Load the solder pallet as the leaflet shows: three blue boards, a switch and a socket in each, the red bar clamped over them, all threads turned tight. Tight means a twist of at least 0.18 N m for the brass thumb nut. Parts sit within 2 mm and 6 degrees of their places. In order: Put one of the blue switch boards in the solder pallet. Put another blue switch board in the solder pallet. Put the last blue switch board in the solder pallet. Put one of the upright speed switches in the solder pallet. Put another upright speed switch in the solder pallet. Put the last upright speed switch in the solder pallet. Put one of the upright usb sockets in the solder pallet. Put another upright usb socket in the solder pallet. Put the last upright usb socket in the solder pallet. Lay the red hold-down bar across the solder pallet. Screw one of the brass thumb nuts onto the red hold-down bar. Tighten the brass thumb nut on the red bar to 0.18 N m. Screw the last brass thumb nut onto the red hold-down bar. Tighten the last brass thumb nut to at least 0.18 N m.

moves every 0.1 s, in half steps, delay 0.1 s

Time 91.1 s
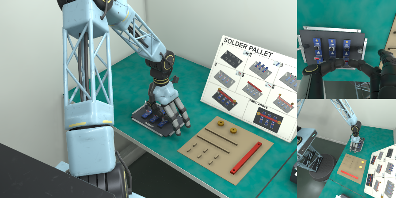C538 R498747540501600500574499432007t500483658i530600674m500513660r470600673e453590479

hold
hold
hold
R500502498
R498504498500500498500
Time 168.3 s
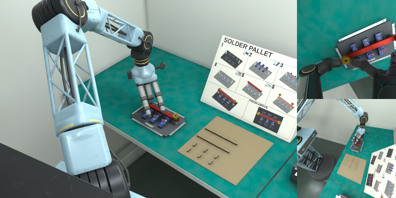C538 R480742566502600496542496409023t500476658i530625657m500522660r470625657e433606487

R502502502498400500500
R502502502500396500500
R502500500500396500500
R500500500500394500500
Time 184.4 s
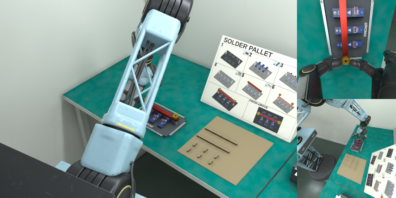C538 R480743567495600496420494441019t500476658i530611667m500518660r470610668e505605480

R502502498500606500500
R500502498500606498500
R500502498498606500500
R500502498498606500500
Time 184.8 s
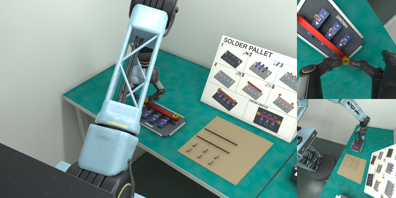C538 R480743567494600501401494511019t500477658i530607669m500518660r470608669e497600480

R500502498500606500500
R500502498500606498500
R500502498500606498500
R500502498498606498500
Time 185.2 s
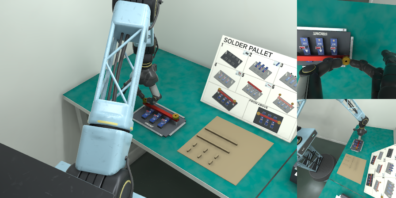C538 R480743567495600505434493575019t500477658i530607669m500519660r470608669e486595480

R500502498500606498500i500499501m500494497r500499501
R500502498500608498500t500504498i500497502m500493496r500497502
R500502498500608498500i500495503m500492496r500496502
R500502498500606500500i500494504
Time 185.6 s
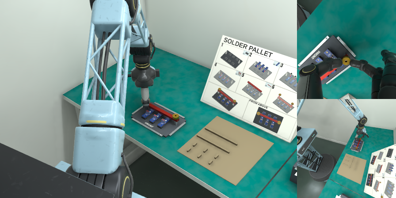C538 R480743567501600506513494599018t500477658i530605671m500519660r470606671e468593481

R500502498500606498500i500493504r500495502
R500502498500606498500i500493504r500494503
R500502498498606498500i500494503r500493504
R500502498500606500500
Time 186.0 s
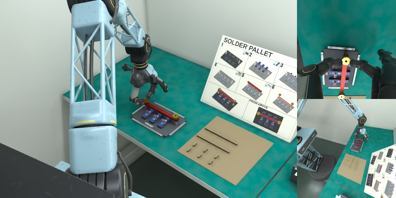C538 R480743567505600504576494564018t500477658i530597675m500519660r470599674e454595483

R500502498500606498500r500496502
R498502498500606498500
R498502498500604498500
R498502500500602498500
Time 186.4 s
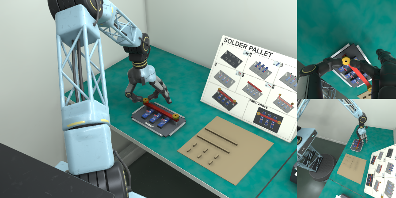C538 R480743567506600500600494505018t500477658i530596676m500519660r470595676e445599484

R498502500500602498500
R498502500500602500500
R500502500500602500500
R500502498500602500500
